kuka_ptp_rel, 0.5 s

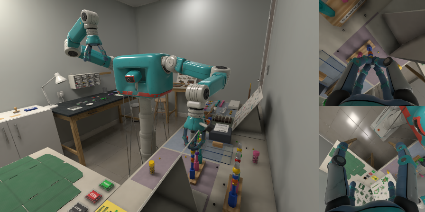R joints 105 35 -49 95 113 -115 2, 350 -60 517, 0 0 -100, 0 100 0, 126, tips 0 -73 123, 72 0 123, 0 72 123, -72 0 123. L joints 19 78 -24 89 -102 76 17, 429 560 159, 16 0 -99, 98 12 16, 7, tips 0 9 123, 9 0 123, 0 -11 123, -11 0 123. Torso joints 543. Base. Camera 935 734 496, -80 -52 -29, -53 85 -5

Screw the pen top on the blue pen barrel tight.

L: GRIP(17.3)
L: SET_thumb({thumb_x 0.0, thumb_y 14.7, thumb_z 5.4})
L: SET_index({index_x 17.1, index_y 0.0, index_z 6.8})
L: SET_middle({middle_x 2.0, middle_y -18.6, middle_z 6.5})
L: SET_ring({ring_x -18.7, ring_y 0.0, ring_z 7.5})
